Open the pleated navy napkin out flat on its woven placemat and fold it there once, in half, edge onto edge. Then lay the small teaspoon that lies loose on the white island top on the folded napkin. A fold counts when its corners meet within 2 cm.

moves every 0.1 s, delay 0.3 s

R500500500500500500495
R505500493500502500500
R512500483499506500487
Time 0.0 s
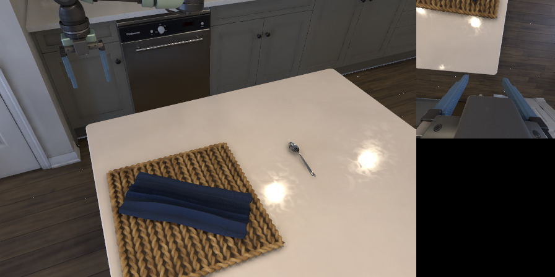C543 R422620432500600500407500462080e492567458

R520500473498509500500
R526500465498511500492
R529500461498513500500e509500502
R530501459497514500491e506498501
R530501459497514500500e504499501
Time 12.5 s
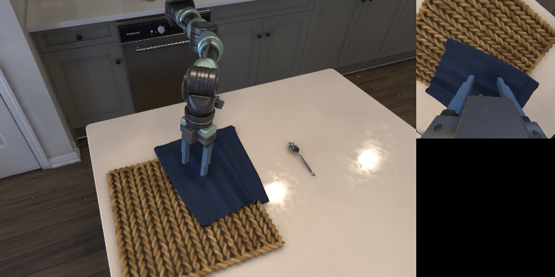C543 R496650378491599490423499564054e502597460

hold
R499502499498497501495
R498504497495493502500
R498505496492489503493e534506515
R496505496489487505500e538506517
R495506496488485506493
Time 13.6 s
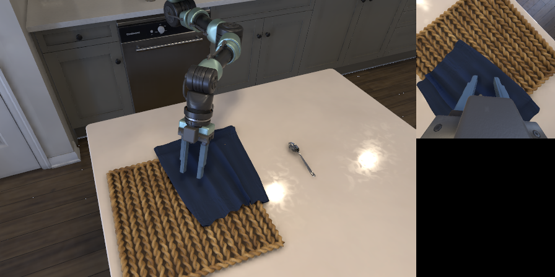C543 R494653375489593465408504539038e522603469

R498506497493492503496
R499509499496495502500
R500512499
R500513500
R500508500e500501500
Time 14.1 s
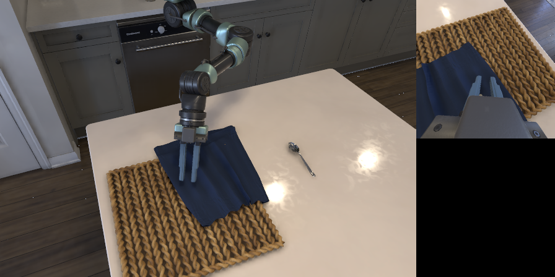C543 R492657373492583445401501515020e530609476

hold
R500501500500500500500
R500501500
R499501500
R493501496500501500500
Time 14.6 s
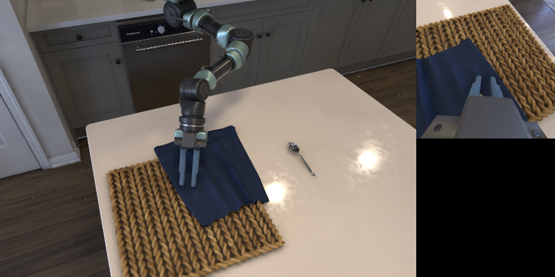C543 R492661373493582443401500513020e531611476

R487501492500502500500
R483501491500502500500
R483501491500502500500
R484501492500502500500
R488501493
R493501496
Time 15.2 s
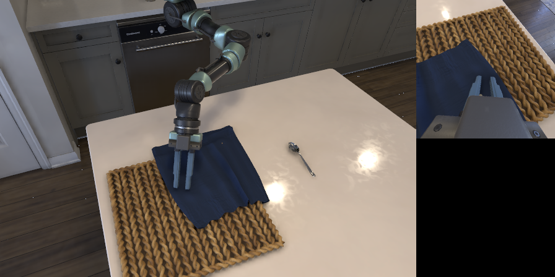C543 R487661370491582443401500515020e527611473

hold
hold
hold
R495501496500501500500
R485501491
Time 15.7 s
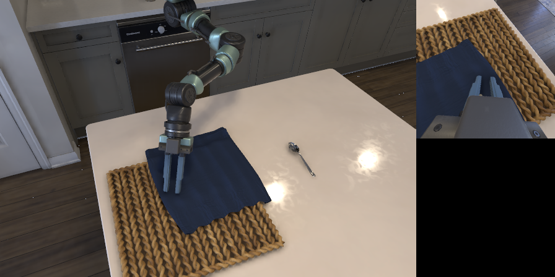C543 R482661368490582443401500517020e523611470

R476500487500502500500
R474501485
R474501485500502500500
R473501485
R473501485500502500500
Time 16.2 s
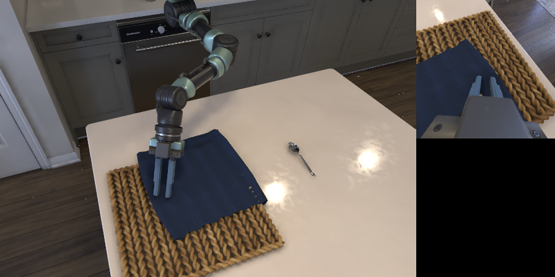C543 R474661363489582444402500519020e518611467

R473501485
R473501485500501500500
R473501485500502500500
R475501485
R479501487499502500500
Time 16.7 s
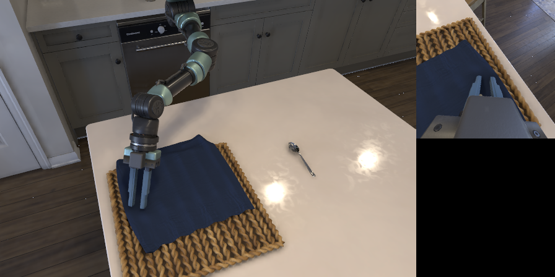C543 R459661355487582444402500522020e502611459

R485501491
hold
hold
hold
hold
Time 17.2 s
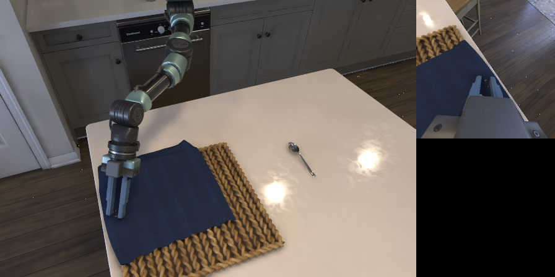C543 R448661349485582445403500525020e483610456

R499501499
R495501497
R493501496
R492500497
R494500498
hold
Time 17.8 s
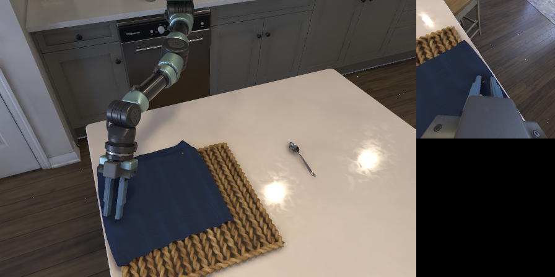C543 R447661348485582444403500525020e480610456

hold
hold
R504487501
R510476503501499500500
R524479510502495500500
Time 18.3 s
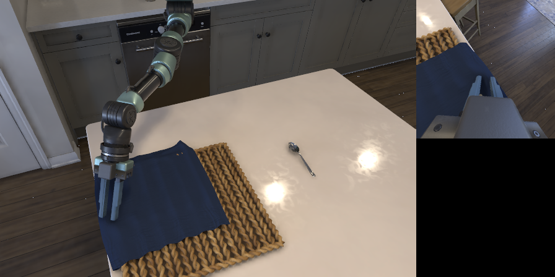C543 R445661348485582444403500525020e474609456

R536489517503492500500
R546498521503490500500
R548501522504489500500e548499511
R548501522504488500500e541496512
R548501522504488499500e537496514
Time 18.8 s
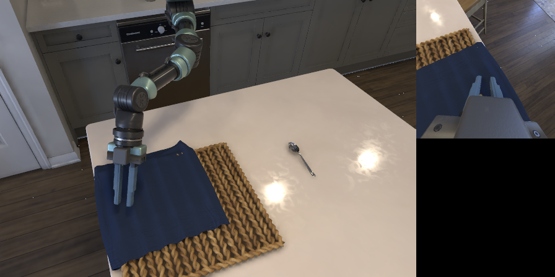C543 R457653353490583446401499516020e489607456

R549502523504489499500
R548501523504489500500
R543501521504490500500
R537503517504491500500
R527508512503494500500
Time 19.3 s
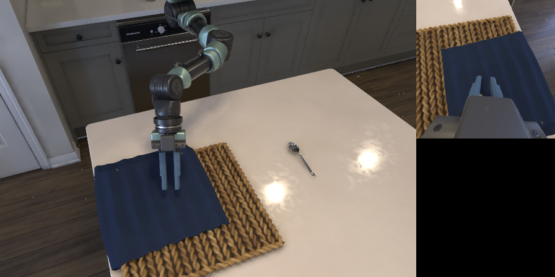C543 R485654366503587451400500494020e513606464

R516513507501497500500e509504506
R508516504e506504504
R505516502
R503511501
hold
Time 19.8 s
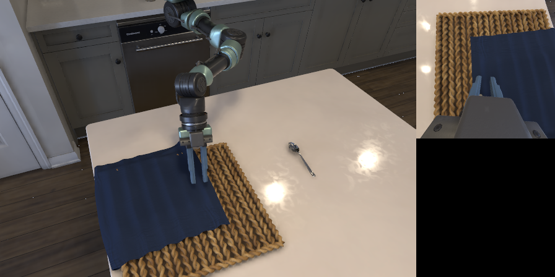C543 R500658373508589455402500482020e524608470

hold
hold
R504501500
R512501501
R519501502
R522501503501501500500
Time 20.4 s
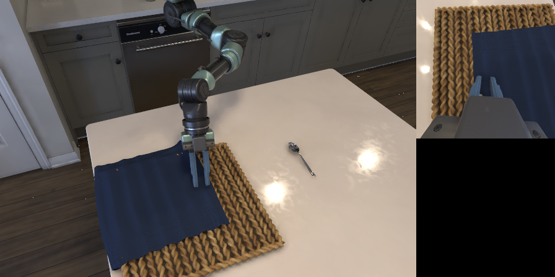C543 R501661373508589455402500482020e525610471

R522501503501502500500
R522501503
R521501502500501500500
R519501502
R513501501500501500500
